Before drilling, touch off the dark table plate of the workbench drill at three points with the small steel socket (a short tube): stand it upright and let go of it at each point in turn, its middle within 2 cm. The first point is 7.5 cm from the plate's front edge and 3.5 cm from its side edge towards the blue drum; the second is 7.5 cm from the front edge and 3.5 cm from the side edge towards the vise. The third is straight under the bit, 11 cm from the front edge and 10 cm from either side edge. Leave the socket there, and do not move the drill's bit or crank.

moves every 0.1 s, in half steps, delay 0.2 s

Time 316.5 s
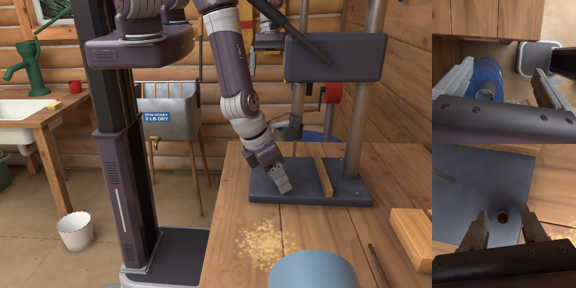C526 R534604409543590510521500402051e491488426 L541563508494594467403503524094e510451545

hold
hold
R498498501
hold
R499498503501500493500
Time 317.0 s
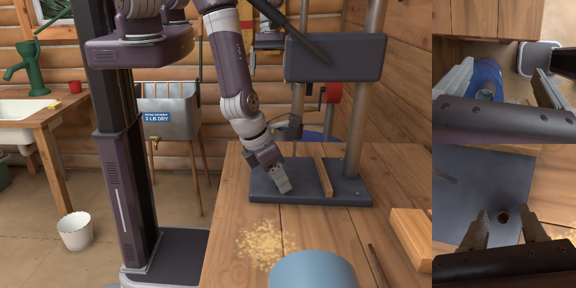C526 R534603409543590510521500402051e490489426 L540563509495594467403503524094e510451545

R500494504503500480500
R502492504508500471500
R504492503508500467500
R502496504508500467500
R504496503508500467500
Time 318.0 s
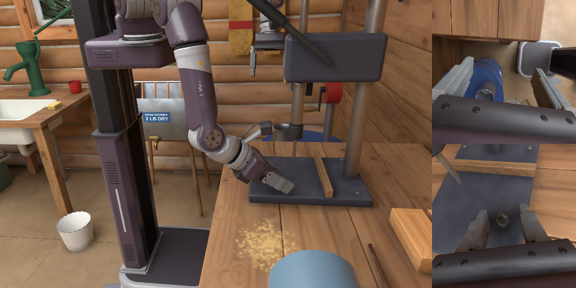C526 R536603410578560518522500402051e478503422 L540563508495594467403503524094e510451545

hold
hold
hold
R498498501499500498462
hold
hold
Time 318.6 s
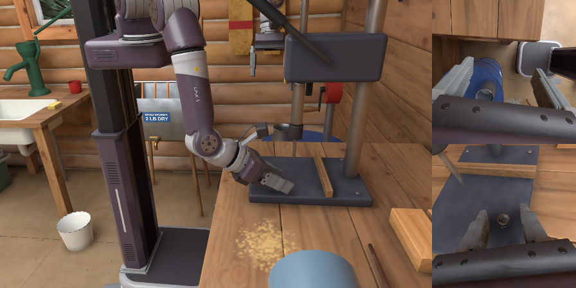C526 R536603410580558518522500402051e477505422 L540563508495594467403503524094e510451545

hold
R500494509
R505490518500496500494
R510490529500492500500
R514494540500490500500
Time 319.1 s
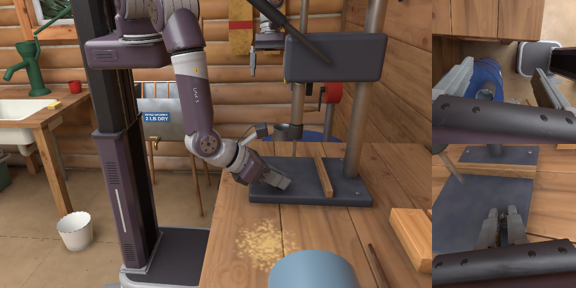C526 R536602410580557518522500402017e477505422 L540563508495594467403503524094e510451545

R517498543500488500500
R522498543500488500500
R524498539499490498500
R524498535499490498500
R523500528502490499500
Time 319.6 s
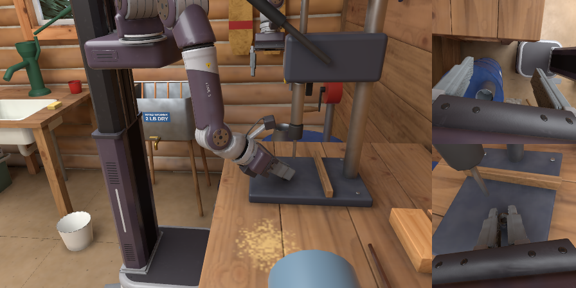C526 R541602420578558525531500405016e482504426 L540563508495594467403503524094e510451545

R516504519502492499500
R507504510
hold
R499498503498500501534
hold
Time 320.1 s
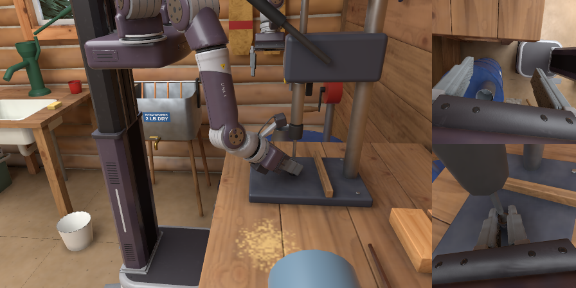C526 R547603425576557531538500407016e486506428 L540563508495594467403503524094e510451545

R499498503500500500500
hold
hold
hold
R485494497
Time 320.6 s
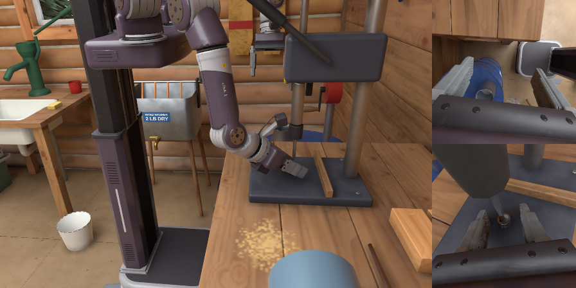C526 R547603426576557531538500407050e486506428 L540563508495594467403503524094e510451545

R470490490
R455484482499502503500
R443478475498506505500
R434468471497510511500
R431462470496514513500
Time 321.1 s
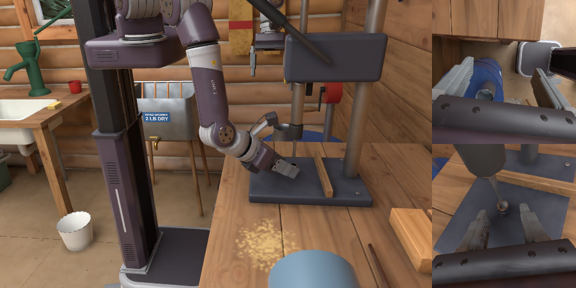C526 R540600422576558529536500407050e483503426 L540563508494594467403503524094e510451545

R434460473495516516500
R443462475495514516500
R458468483497510511500
R472478489499506507500
R486488494
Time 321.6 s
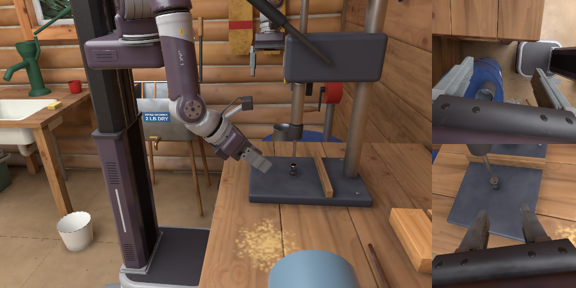C526 R523591415571568517523500403050e472487425 L540563509494594467403503524094e510451545

R496494500499500503500
hold
R499498503500500500500
hold
hold
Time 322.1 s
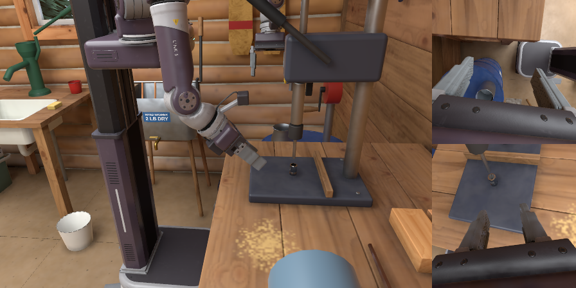C526 R520589414569571515522500402050e470483425 L540563508494594467403503524094e510451545

hold
hold
hold
hold
hold
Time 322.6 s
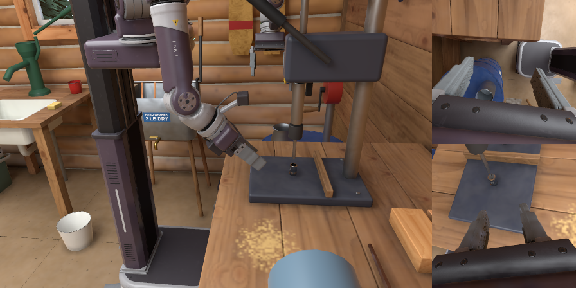C526 R520589413569571515522500402050e470483425 L540563508495594467403503524094e510451545

hold
hold
hold
hold
hold
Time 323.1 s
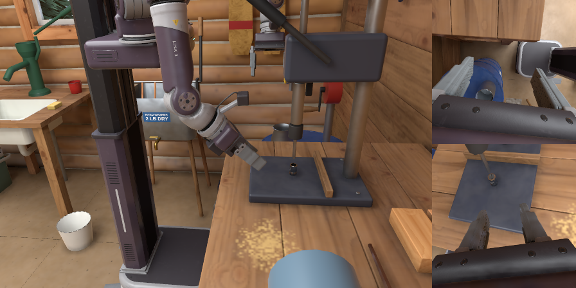C526 R520589413569571515522500402050e470483425 L540563508495594467403503524094e510451545

done
